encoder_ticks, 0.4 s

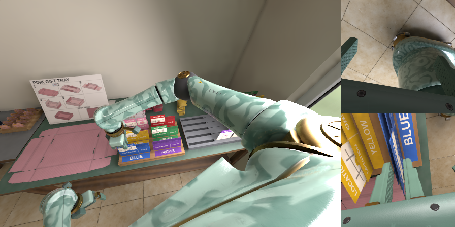R joints 84 8 -103 82 107 -89 35, 445 8 926, 0 0 -100, -93 36 0, 16. L joints 1 5 -1 95 41 -111 38, 346 264 736, 0 0 -100, 0 -100 0, 110. Torso joints 398. Base. Head -32 48. Camera 113 -42 1434, 57 -35 -74, -53 -85 0
3001,2134,877,2984,3267,1036,2442,16,2057,2108,2034,3128,2518,783,2478,110,398,0,0,2048,1684,2594

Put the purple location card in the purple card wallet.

3054,2245,876,3142,3292,1016,2490,16,2057,2108,2034,3128,2518,783,2479,110,398,0,0,2048,1684,2594
